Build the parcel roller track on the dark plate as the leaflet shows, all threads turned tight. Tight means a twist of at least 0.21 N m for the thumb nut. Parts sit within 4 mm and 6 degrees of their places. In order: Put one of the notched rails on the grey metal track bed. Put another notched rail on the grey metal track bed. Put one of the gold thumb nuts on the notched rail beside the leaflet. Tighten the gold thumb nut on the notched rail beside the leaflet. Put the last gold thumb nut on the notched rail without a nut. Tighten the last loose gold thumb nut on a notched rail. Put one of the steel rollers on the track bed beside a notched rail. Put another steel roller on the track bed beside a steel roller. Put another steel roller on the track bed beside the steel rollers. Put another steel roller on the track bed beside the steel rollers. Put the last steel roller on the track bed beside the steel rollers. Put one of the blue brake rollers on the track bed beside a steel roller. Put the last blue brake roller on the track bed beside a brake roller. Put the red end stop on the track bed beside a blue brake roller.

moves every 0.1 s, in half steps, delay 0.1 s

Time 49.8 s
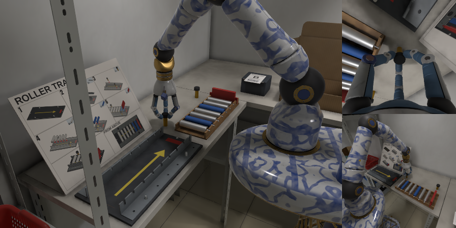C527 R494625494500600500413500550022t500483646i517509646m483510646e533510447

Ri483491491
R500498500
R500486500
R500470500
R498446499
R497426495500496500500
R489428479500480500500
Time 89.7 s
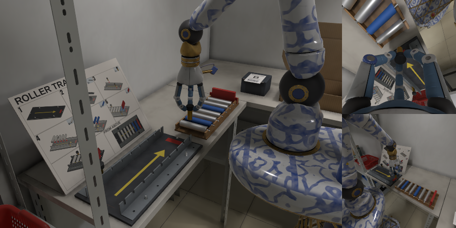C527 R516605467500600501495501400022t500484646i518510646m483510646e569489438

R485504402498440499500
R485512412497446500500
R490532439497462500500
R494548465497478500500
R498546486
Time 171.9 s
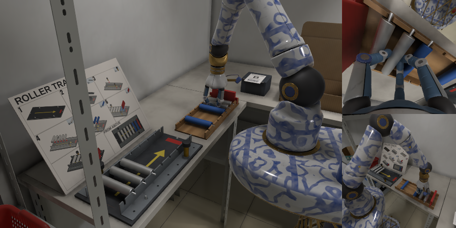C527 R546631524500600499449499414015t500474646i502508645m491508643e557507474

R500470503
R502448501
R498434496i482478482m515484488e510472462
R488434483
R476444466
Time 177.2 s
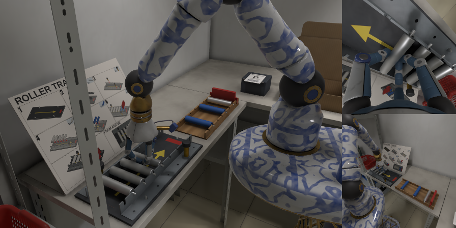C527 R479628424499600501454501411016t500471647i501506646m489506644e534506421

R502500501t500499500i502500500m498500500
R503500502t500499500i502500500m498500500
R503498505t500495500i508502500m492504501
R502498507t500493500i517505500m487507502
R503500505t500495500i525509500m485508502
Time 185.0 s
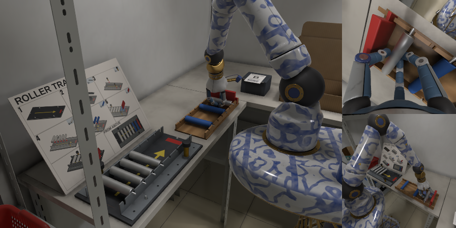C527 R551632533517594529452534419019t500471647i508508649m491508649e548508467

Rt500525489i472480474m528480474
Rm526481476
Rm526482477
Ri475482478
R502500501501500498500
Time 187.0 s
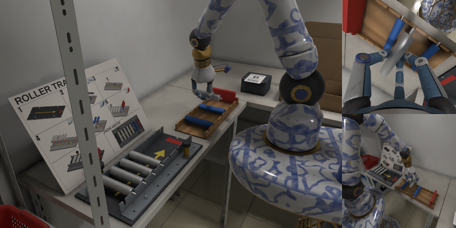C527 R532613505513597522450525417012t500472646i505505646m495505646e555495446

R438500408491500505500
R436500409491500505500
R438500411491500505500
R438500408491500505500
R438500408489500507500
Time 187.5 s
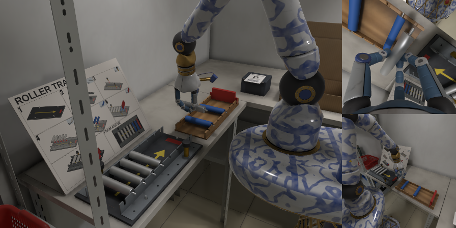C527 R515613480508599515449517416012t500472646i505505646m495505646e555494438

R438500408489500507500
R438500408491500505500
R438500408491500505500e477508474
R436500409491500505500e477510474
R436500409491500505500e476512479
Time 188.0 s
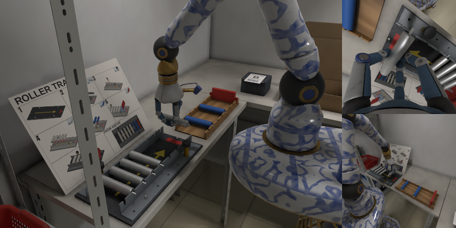C527 R498613455504600507448508415012t500472646i505505646m495505646e551495432

R441502413491500505500e475514480
R451514429491500505500e470516484
R464528446
R479534471496500502500
R491530488
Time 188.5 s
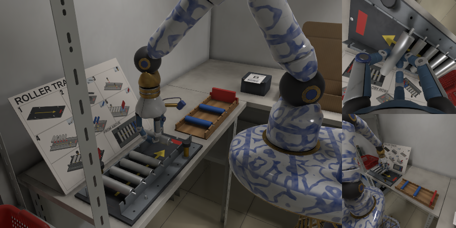C527 R485618436501600501448501414012t500472646i505505646m495505646e543499426

R498516499
hold
R502500501
hold
hold
hold
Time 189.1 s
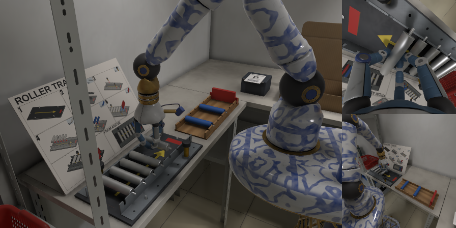C527 R484621435500600500448500414012t500472646i505505646m495505646e540501426

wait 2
R500504497502498504500
R499510494502496507500
R499514494503496505500
R501514496503498502500
R502512497
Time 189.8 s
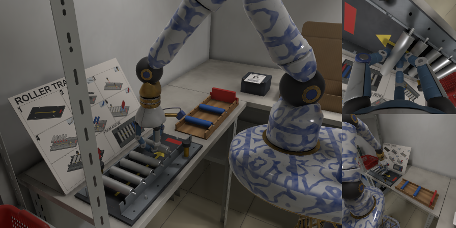C527 R484623434497600502450500413012t500472646i505505646m495505646e540501425

R504508498
R501510498497500498500
R500516500497500495500
R499516502497500495500
R499514502498500496500
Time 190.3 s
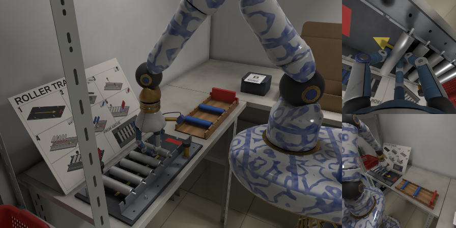C527 R484627434499600500450500413012t500472646i505505646m495505646e538503426

hold
R500502500
hold
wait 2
R500502500i475483478m525483478
Rt500519492i485489486m516489486
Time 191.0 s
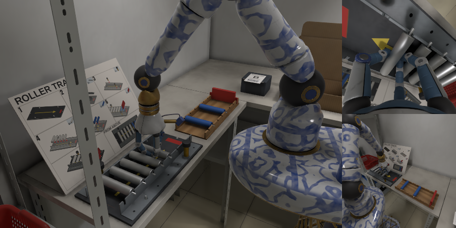C527 R484629434500600500450500413012t500472646i505505646m495505646e536504426

Rt500508497i504500497m496500497
R500500500t500499500i519508501m481509501
R502500501i520509502m480509502
R500500503i520508503m479509503
R502500501t500499500i515508501m483509502
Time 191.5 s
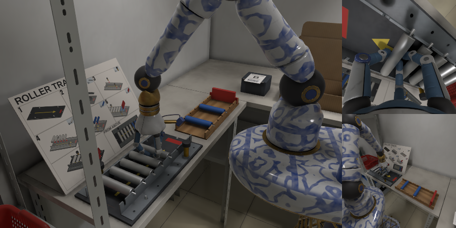C527 R485629435500600500450500413028t500471646i517510645m485509645e535504426

R502500501i511507501m487508501
Rm490508501
R499502502
R500502500t500501500i502503500m497506501
Ri500502500m499506501
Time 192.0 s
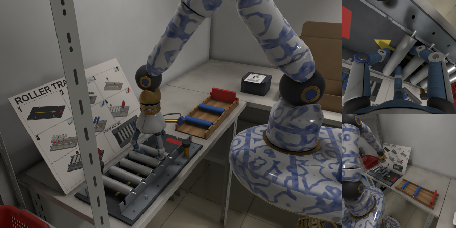C527 R485629435500600500450500413050t500470646i531516647m469515646e536504427

Ri498502500m501505501
Ri497501500m502505500
Ri496501500m503504500
R498500499i496500500m504504500
R500488497i496500500m505504500
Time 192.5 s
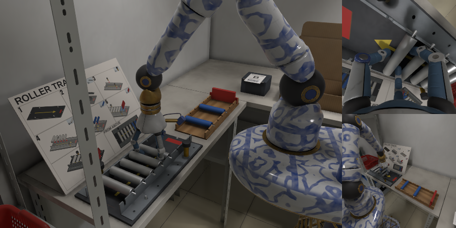C527 R485629436500600500450500413049t500471646i530517646m469516647e536504427

R501472498i496499500m506504500
R505448504i498498500m505502500
R509434515m502498500
R524444534m500496500
R541464558m499496500
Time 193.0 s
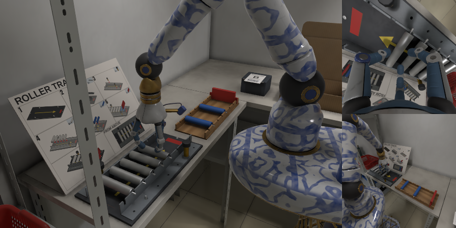C527 R486619437500600500450500413044t500471646i525515646m475519647e543499427

R554482578
R562494587
R567500590
R567500590501502498500
R567500590
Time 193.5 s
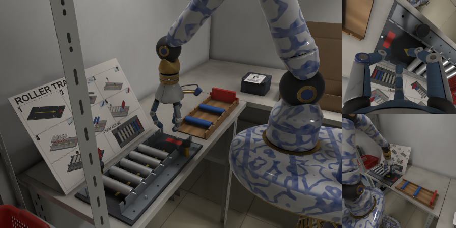C527 R501614457500600499450499413043t500471646i525515646m474515647e553494435

R565500592
R565498592
R565502586501502498500e510500523
R554516573
R539530554
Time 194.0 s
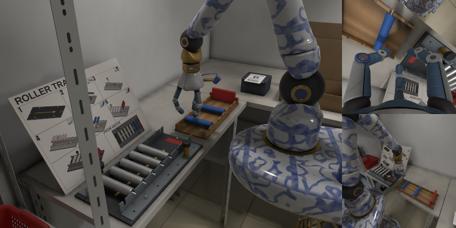C527 R519614481500600499449499414043t500471646i525515646m474515647e559493443

R523534533
R509530512
R502518501
hold
hold
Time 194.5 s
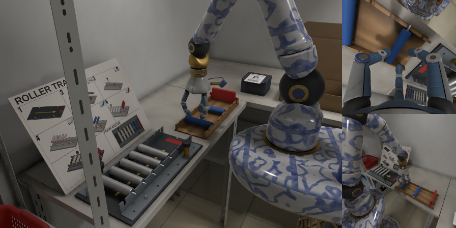C527 R524621489501600500449500414043t500471646i525515646m474515647e555496449

hold
hold
hold
R502512501
R503526502
R503532502
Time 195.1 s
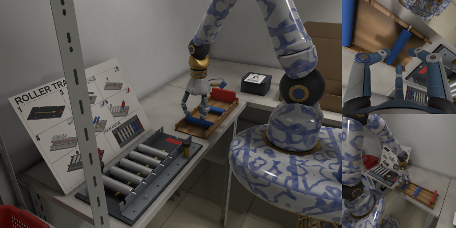C527 R525623489501600500449500414043t500471646i525515646m474515647e555496449

R502534501
R501532498
R501526498502500501500
R500514500
hold
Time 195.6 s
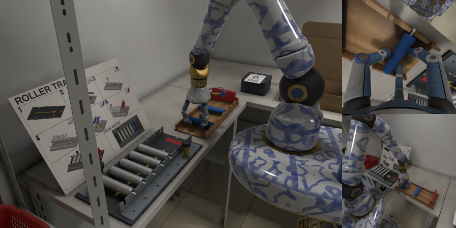C527 R525631489500600500449500414043t500471646i525515646m474515647e550500454

hold
Rt500502500i498499500m502498500
Rt500505500i496497500m504497500
hold
Rt500505500i496497500m504498500
Rt500499500i496497500m505498500
Ri496497500m501500500
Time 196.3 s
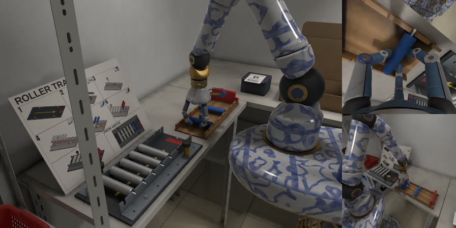C527 R525631489500600500449500414036t500474647i522513647m477513647e550500454

Ri495497500m499500500
Ri495497500
Rt500506498i494496497m507495497
Rt500516494i484490490m519489491
Rt500524489i475485482m528484483
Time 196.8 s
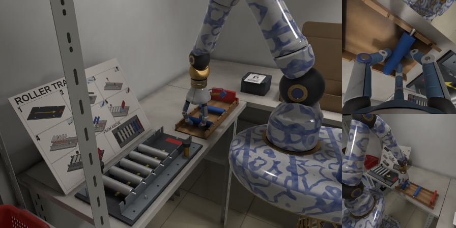C527 R525631489500600500449500414032t500473647i517511647m479512647e550500454

Rt500524488i476484482m525485483
Rt500525488i483485488m517485488
Rt500526487i489486492m511486492
Ri490486492m510486492
Rt500525488i490485491m510485491
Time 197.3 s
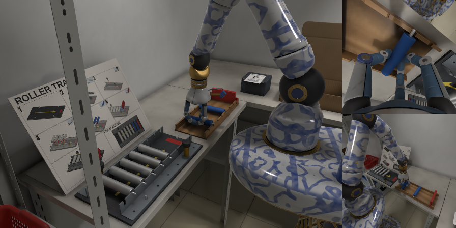C527 R525631489500600500449500414015t500475646i506509641m494509641e550500454

hold
R500498500
R500488500i491484491m509484491
R502474501
R502454501
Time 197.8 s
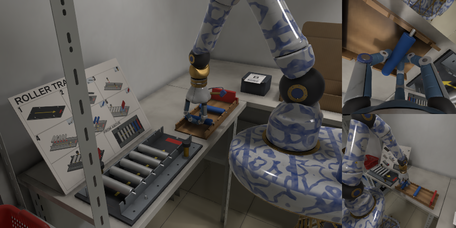C527 R525630489500600501449501414015t500475646i506508641m493508641e550500453

R497438498t500526487i492484491m508483491
R491434485
R479442471i493483492m508483492
R459462448
R444482428
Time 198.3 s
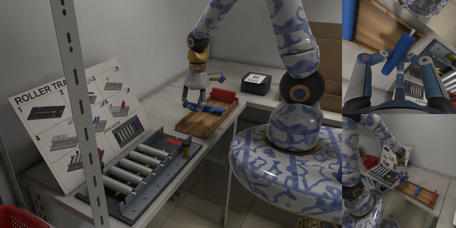C527 R522615484500600501449501414014t500474646i506508641m493508642e559493445

R436494419497500500500t500527486i494483492m506483492
R434498415
R436500417
R435500414
R437500415i495483493m505483493
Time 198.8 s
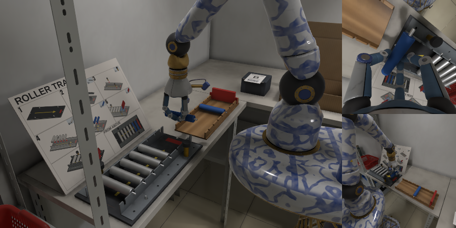C527 R504613463500600500449500414014t500474647i506507642m493507642e556493437

R439502419e469512468
R449516435i496483493m504482493
R463530450
R481532475
R493528492t500528485i497483494m503482493
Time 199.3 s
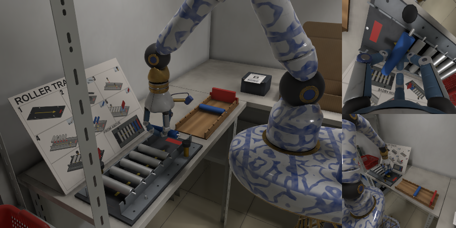C527 R491618445500600500449500414015t500474647i506507642m493507642e546497430

R498514499
R500504500i498483494m502482494
hold
hold
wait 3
R501504498503500505500
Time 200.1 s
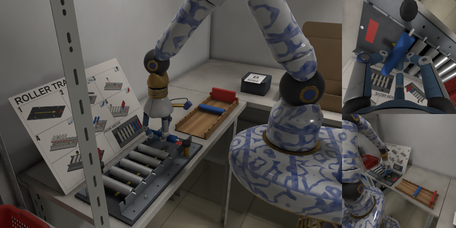C527 R491621445500600500449500414015t500473647i507507642m493507642e544499430

R500510497505502509500
R501514496505502509500
R500516497505500509500
R501512498505500507500
R504510498
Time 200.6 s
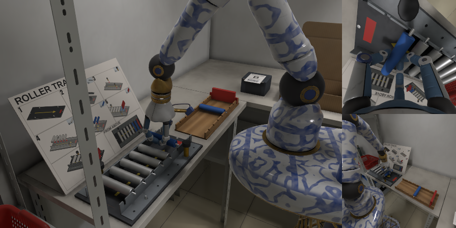C527 R490624444493600504448499414015t500473647i507507642m493507642e544499429

R501512498497500498500t500529484i498483495m501483494
R500516500495500493500
R499516502497500495500
R500514500498500496500
R500508500
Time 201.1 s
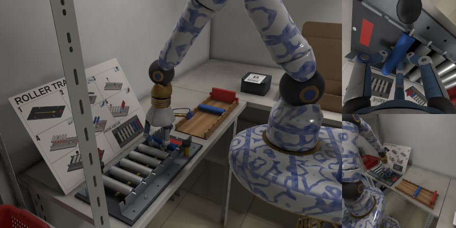C527 R491628444495600502448499415015t500473646i506507642m493507642e541501430

hold
hold
hold
hold
R500502500t500516494i498493498m502493498
Rt500499500i499500500m501500500
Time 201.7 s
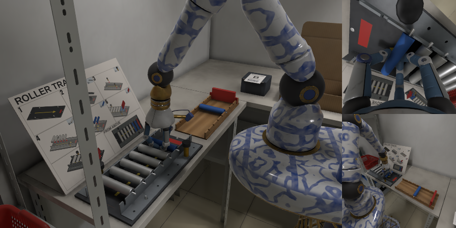C527 R490629444496600502448500415015t500473646i506507642m493507642e540501430

Ri501500500m499500500
Rt500499500i502500500m498500500
R499502502t500499500i503501500m497500500
R500502503t500498499i503501500m497501500
R502500504t500495499i514506502m487505502
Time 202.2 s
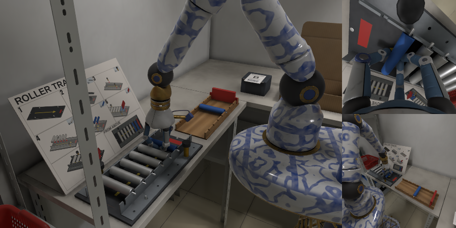C527 R490629444496600502448499415019t500470647i507508642m491509642e539502430

Ri520508503m483506503
R503500502t500499500i523509504m481507503
Rt500502501i522508504m489504503
Rt500504500i517508503m497501501
R501502498i513507502m502499501
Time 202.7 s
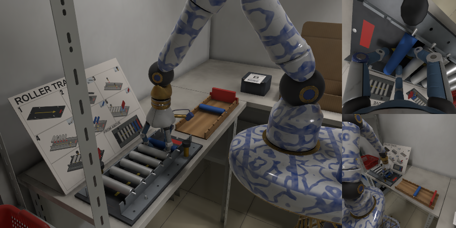C527 R491629445496600502448499415047t500468647i528513645m472516646e540502431

Rt500502500i508507502
Ri505506502
R500498497i502505501
R498488496i500505501
R500474497i497504501
